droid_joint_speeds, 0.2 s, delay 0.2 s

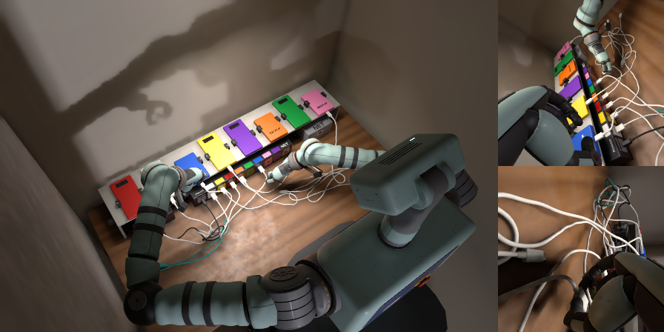R joints 30 32 -44 93 67 -53 -44, 477 -77 830, 47 0 -88, 0 100 0, 4, tips 15 30 90, 16 54 91, 5 38 53. L joints 48 67 -38 103 120 -77 -17, 473 228 1043, 9 2 -100, -26 97 0, 9, tips 15 -24 90, 14 -55 92, 5 -36 62. Torso joints 316. Base. Camera -86 446 2074, 44 -32 -84, -56 -83 2

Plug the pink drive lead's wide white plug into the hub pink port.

[0.06, 0.07, 0.02, -0.14, 0.28, 0.07, -0.22, 1.00, 0.000, 0.000, 0.000, 0.000, 0.000, 0.000, 0.000, 0.000, 0.000, 0.00, 0.00, 0.00, 0.00, 0.00, 0.00, 0.00, 0.89, 0.000, 0.000, 0.000, 0.000, 0.000, 0.000, 0.000, 0.000, 0.000, 0.000, 0.000, 0.000, 0.00]
